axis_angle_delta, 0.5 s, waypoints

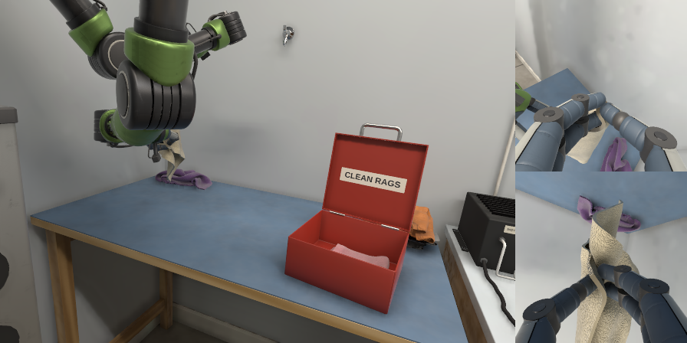R 520 170 215, 85 34 -40, -47 83 -28, 0, tips 0 -11 146, 12 5 147, -12 8 148. L 565 197 444, -38 69 -62, 72 64 27, 0, tips 0 7 145, 12 -4 147, -12 -3 147. Base. Camera -257 -481 397, 89 38 -25, 41 -91 7

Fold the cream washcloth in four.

right position: 0.0 0.0 0.0; gripper: 1.8; thumb: 0.0 -0.7 -0.1; index: 0.0 1.2 -0.1; middle: 0.0 0.9 -0.1
left position: 0.0 0.0 0.0; gripper: 0.1; thumb: 0.0 -2.6 -1.5; index: 0.0 2.0 -1.1; middle: 0.0 2.1 -1.2
base: 0.0 0.0 0.0
